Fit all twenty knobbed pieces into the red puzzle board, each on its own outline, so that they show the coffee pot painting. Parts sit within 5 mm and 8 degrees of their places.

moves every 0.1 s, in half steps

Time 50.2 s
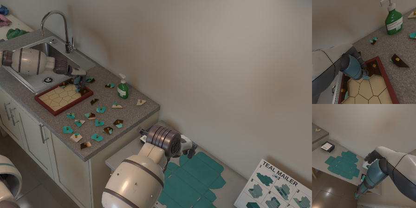C542 R535733429500600500572499569119t521486652i530630654m506630655e458718321 L409833648502600502445502417000t522457654i524429656m509446585e284753595

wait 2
Lt500497499i500503499
Lt500499500i500501500
Lt500501500i500499500
hold
Lt500501500i500499500
L500500500t500501500i500499500
L500494500t501504500i500497500
L502484498t500508500i499491499m500500502
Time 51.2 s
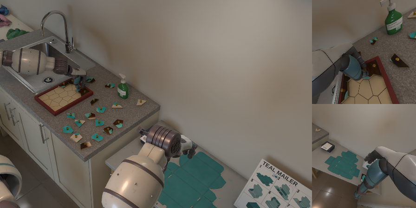C542 R535733429500600500572499569119t521486652i530630654m506630655e458718321 L409832648502600502445502417003t522460654i524427656m509446585e284753595

L510470490t500509500i499490499m500500505e502484500
L523464476t500506500m500501504e512482502
L547474452t499501500i499497500m500501504e532486505
L569488433500498500500t500499500m500500503e550494506
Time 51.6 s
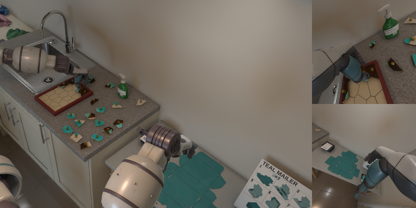C542 R535733429500600500572499569119t521486652i530630654m506630655e458718321 L414826643502600502445503417015t522468654i523417655m509446590e286750596

L579496422500496500500e568496506
L582504419500496502500e574498505
L582500421500496502500e577496504
L578504418e577500502
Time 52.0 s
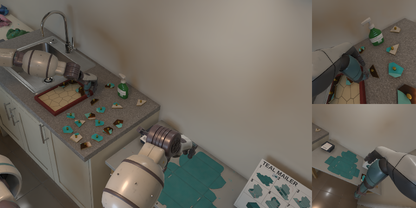C542 R536734429500600500572500569119t521486652i530630654m506630655e458718321 L430826626501600502447502415014t522467654i523417655m509446592e301750597

L578498420498498500500e578498498
L580498420498496500500e583498495
L580502420e588500491
L580502418500496502500e590502488
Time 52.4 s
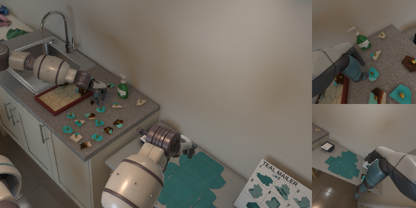C542 R535733429500600500572500569119t521486652i530630654m506630655e458718321 L447826609501600501449501414014t522467654i523417655m509446592e318750596

L580498420e591500484
L580500418500498500500e592502480
L580502420500498500500e591502476
L577504424498496500500e592504472
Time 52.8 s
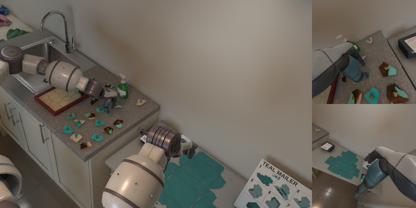C542 R535733429501600500572500569119t521486652i530630654m506630655e458718321 L463826592501600501451501413014t522467654i523417655m509446592e337750592

L562516435
L547528452500498502500
L526532473
L513526488
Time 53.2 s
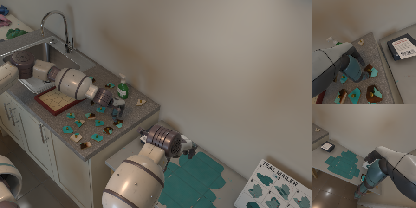C542 R536734429500600500572500569119t521486652i530630654m506630655e458718321 L474831581499600500452500412014t522467654i523417655m509446592e350753587

L503518496500500498500
L500510498
hold
hold
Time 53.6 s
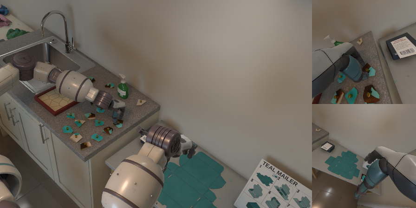C542 R535733429501600500572499569119t521486652i530630654m506630655e458718321 L474833581500600500452500412014t522467654i523417655m509446592e351755586

hold
hold
hold
L500506502t500495500i501504500
L501512504t500494500i501506500
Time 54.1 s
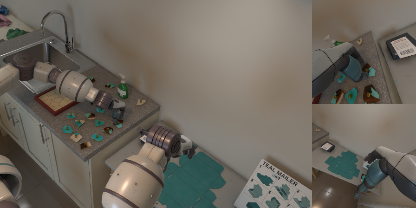C542 R535733429500600500572499569119t521486652i530630654m506630655e458718321 L474834581500600500452500412013t522466654i523418655m509446592e351755586

L502518502t500494500i501506500e507502497
L502518502t500494500i501506500
L502514500t499495500i500505500
L500510500t499495500i500505500
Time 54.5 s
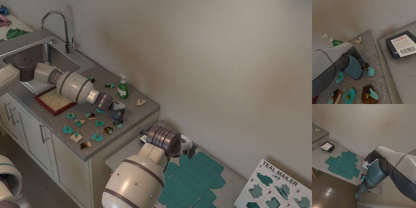C542 R536733429500600500572499569119t521486652i530630654m506630655e458718321 L475837581500600500452500412001t522458654i524426655m509446592e352756586

Lt500494500i501506500
Lt500499500i500504500
Lt501496498i501504498m500500499
Lm500500497
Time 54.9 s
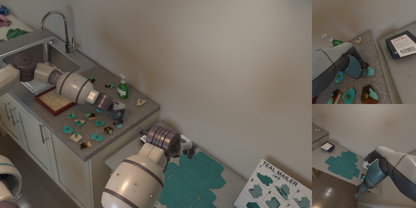C542 R535733429500600500572499569119t521486652i530630654m506630655e458718321 L475837581500600500452501412000t521457654i524428656m509446592e352756586

Lm500500496
Lm500500496
L500494500t500496499m500500497
L500484500
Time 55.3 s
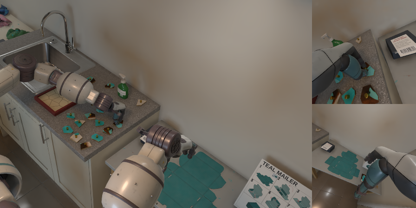C542 R535733429500600500572499569119t521486652i530630654m506630655e458718321 L475837581500600500452500412000t522456653i524428655m509446587e352756586

L497462505
L489446512500502500500
L464444534500508500500e449466520
L439458557500514502500m500500499e421470529
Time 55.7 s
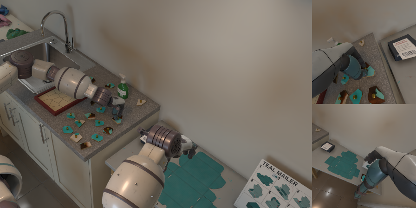C542 R536734429500600500572499569119t521486652i530630654m506630655e458718321 L472828584500600501450501413000t521456653i524428655m509446587e347752588

L423474576498516500500e399482532
L416494581498518500500e396494530
L416502583498518500500e393500525
L418500581500518500500e396500519
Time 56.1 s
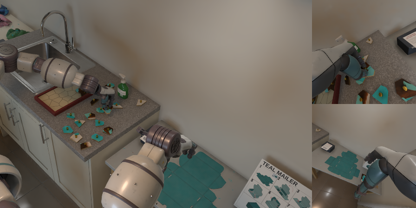C542 R535733430500600501572499569119t521486652i530630654m506630655e458718321 L455825601500600500440500420000t521456653i524428655m509446586e325749595

L418496581500518500500e397500514
L416498579500518500500e404502509
L416498581498518500500e403500505
L416500581498518500500e414502501
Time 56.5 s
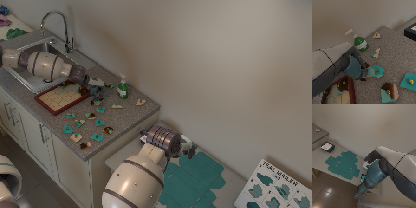C542 R535733429500600501572499569119t521486652i530630654m506630655e458718321 L438825618500600500430500429000t521456653i524428655m509446586e305749597

L418500583500518500500e417502497
L418498581500518500500e424502494
L416502581500518500500e428504493
L418498581500518500500e436508493
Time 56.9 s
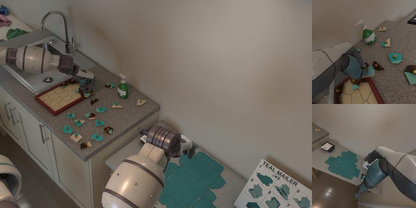C542 R535733429500600501572499569119t521486652i530630654m506630655e458718321 L421825635500600500421500439000t521456653i524428655m509446586e288750596

L418500581500518500500e444510493
L420502580500518500500e453510492
L431504567500516500500e463506492
L446512552500512500500
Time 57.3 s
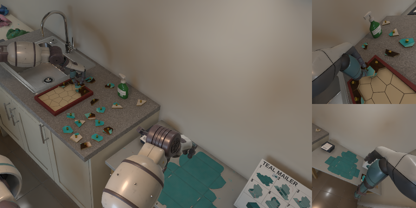C542 R535733429501600500572499569119t521486652i530630654m506630655e458718321 L404825651500600500414500450000t521456653i524428655m509446586e278752594

L467518532500508500500
L483524515
L495518505
L500508502
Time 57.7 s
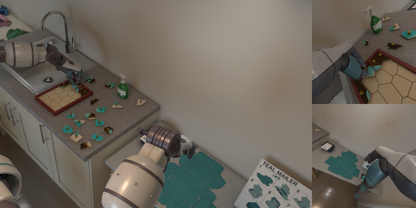C542 R535733429500600500572499569119t521486652i530630654m506630655e458718321 L400829656500600499412500453000t521456653i524428655m509446586e276754594

hold
hold
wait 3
L500502500
L498502498498498498500
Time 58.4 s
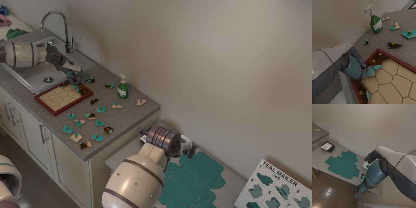C542 R535733429500600500572499569119t521486652i530630654m506630655e458718321 L400830656500600500412500453000t521456653i524428655m509446586e276754594

L496504497497498495500
L498506500
L500508500
L500510500
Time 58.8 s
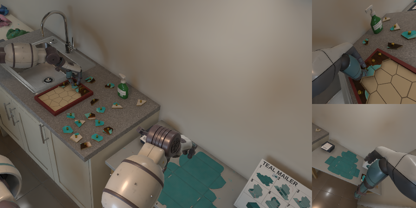C542 R535733429500600500572499569119t521486652i530630654m506630655e458718321 L399831655502600498412501452000t521456653i524428655m509446586e275755594

L502510500
L503508505
L503504505
L502504502
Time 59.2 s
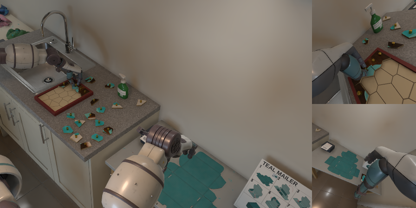C542 R535733429500600500572499569119t521486652i530630654m506630655e458718321 L400833656502600498412501452000t521456653i524428655m509446586e276756594

L502504500
L500504500
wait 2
Lt501497499i500503499
Lt500499500i500501500
Lt500501500i500499500
hold
Lt500501500i500499500
L500502500t500502500i500499500
